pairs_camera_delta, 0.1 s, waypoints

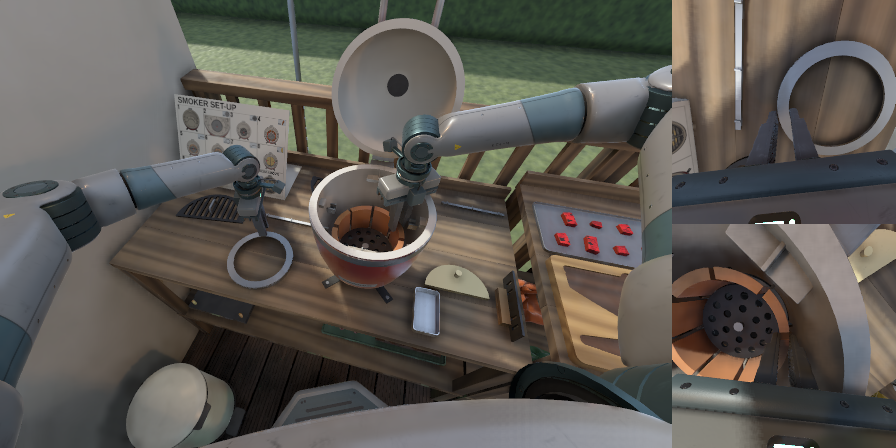R 160 1 705, 0 61 79, 94 -27 21, 14. L -229 15 843, -1 61 79, 1 79 -61, 20. Base. Head -9 52. Camera 718, 0 -61 -79

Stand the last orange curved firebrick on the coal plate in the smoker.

R: position x=+0 y=+0 z=+1 rotation rx=+0.0 ry=+0.4 rz=+0.3 grip=+3 | L: position x=+0 y=+0 z=+0 rotation rx=+0.3 ry=+0.3 rz=-0.4 | base forward=+0 left=+0 turn_left=+0.0 | head pan=+0.1 tilt=+0.0
